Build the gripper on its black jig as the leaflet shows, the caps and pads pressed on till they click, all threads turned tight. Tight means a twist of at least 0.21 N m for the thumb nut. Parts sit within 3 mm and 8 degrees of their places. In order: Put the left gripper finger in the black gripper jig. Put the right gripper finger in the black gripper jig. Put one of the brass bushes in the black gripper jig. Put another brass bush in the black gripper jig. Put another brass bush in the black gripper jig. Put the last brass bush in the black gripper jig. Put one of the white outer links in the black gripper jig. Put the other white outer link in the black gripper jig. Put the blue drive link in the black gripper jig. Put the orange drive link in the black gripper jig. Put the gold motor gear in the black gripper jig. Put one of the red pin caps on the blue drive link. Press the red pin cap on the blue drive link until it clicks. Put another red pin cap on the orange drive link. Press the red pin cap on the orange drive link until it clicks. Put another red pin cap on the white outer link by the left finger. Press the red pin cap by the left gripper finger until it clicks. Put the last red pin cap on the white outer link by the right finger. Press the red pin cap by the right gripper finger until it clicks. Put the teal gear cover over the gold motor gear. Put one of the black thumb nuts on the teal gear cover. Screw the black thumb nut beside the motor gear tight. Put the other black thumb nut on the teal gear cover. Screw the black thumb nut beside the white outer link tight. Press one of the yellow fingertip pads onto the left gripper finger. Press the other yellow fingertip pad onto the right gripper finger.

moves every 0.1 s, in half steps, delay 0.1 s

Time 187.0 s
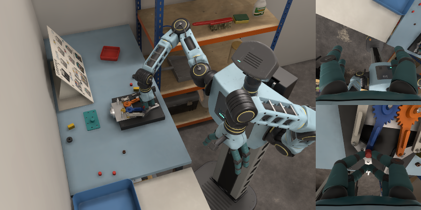C549 R494825528508600504457500590010t518487630i519513630m481505631r481495631e536741579 L557709383500600500435500576112t519566631i519434631m481434631r481566631e622692399

hold
R503502501
hold
hold
hold
R503498501
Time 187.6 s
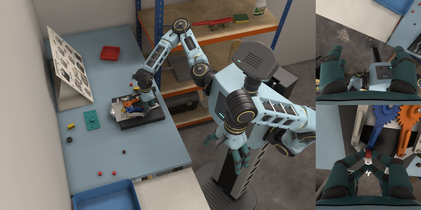C549 R494825528508600503457500590010t518487630i519513630m481505631r481495631e536741579 L557709383500600500435500576112t519566631i519434631m481434631r481566631e622692399

R503496501
R502492499t500509497i500484493m500482491r500517491
R502486499t500507497i500488495m500486493r500513493e503506501
R503478501t500502499i500496499m500495498r500505498e508504502
R503472501t500499500i500501500m500501500r500499500e512504505
R504470500t500497500i500503500m500503500r500497500
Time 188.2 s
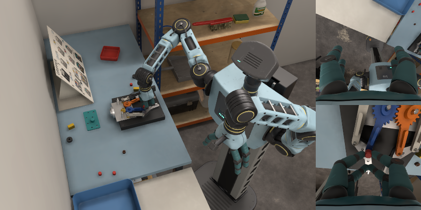C549 R494822528508600504457500590012t518486630i519514630m481506631r481493631e538741580 L557709383500600500435500576112t519566631i519434631m481434631r481566631e622692399

R502470499t500500499i500501500m500500499r500500499
R502474499t500498500i500502500m500502500r500498500
R502478499t500495500i500506500m500508500r500492500
R503482501t500493501i500507500m500513500r500488500
Rt500497501i500504500r500489500
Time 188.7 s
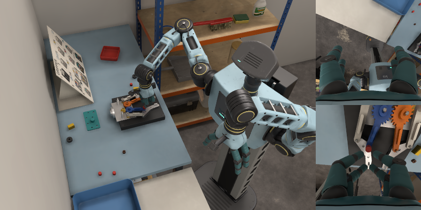C549 R494818528508600504457500590024t518480630i519520630m481514631r481486631e539741580 L557709383500600500435500576112t519566631i519434631m481434631r481566631e622692399

R503492501i500501501m500507500
hold
hold
Rt500499500m500501500
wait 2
R503502498t500505500i500494500m500495500r500505500
R503506498
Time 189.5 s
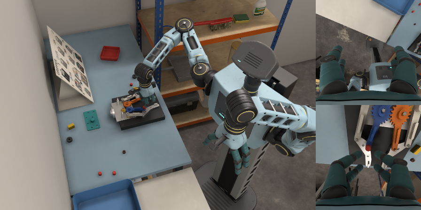C549 R494817528508600504457500590026t518479631i519521631m481521631r481479631e540741580 L557709383500600500435500576112t519566631i519434631m481434631r481566631e622692399

R503510498t500505500i500494500m500495500
R503510501t500505500i500494500m500495500r500505500
R503510501t500505500i500494500m500495500r500505500
R503510501t500505500i500494500m500495500r500505500
R504510500t500505500i500494500m500495500r500505500
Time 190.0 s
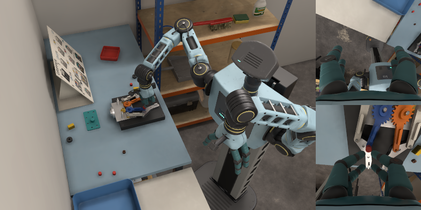C549 R494819528508600504457500590008t518488631i519512631m481513631r481487631e539741580 L557709383500600500435500576112t519566631i519434631m481434631r481566631e622692399

R503510498t500505500i500494500m500495500r500505500
Rt500505500i500495500m500495500r500505500
R502504499t500504500m500495500r500505500
Rt500502499i500497498m500498499r500501499
Rt500505498i500492497m500494498r500505498
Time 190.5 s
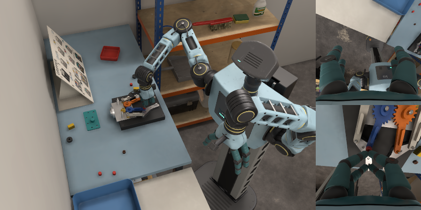C549 R494821528508600504457500590000t518493632i519507632m481507632r481493631e538741580 L557709383500600500435500576112t519566631i519434631m481434631r481566631e622692399

hold
hold
R504502500i500493497m500495498r500505498
R504506500
R503510501t500504498i500494497
R503512501i500493497
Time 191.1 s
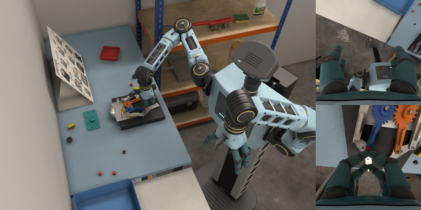C549 R494821528508600504457500590000t518494631i519506632m481506631r481493631e538741580 L557709383500600500435500576112t519566631i519434631m481434631r481566631e622692399

R503514501t500506497i500489495m500492496r500508496
R503514501
R503514501502498499500t500507497
Rr500508497
hold
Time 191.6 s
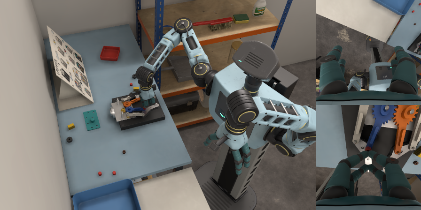C549 R494822528506600504456499590000t518494631i519506631m481505631r481493631e538741580 L558709383500600500435500576112t519566631i519434631m481434631r481566631e622692398

hold
R503508501500500496500
R503502501498502497500
R501488502498510497500
R500478504500522496500
R497476511501546497500
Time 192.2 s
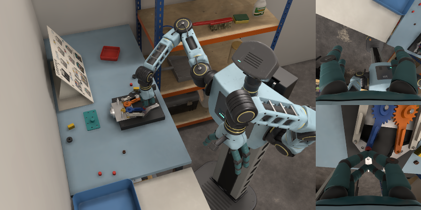C549 R494821528508600503460500592000t518494631i519506631m481505631r481493631e539740580 L557709383500600500435500576112t519566631i519434631m481434631r481566631e622692399

R496482521502568499500m500492496e515502503
R487492539502586499500t500504499i500493497m500495498r500505498
R477498558502596499500t500498499i500501498m500502499r500499499
R465502586502600499500t500492500i500508500m500508500r500493500
R455504608502600499500t500495500i500506500m500506500r500495500e531494506
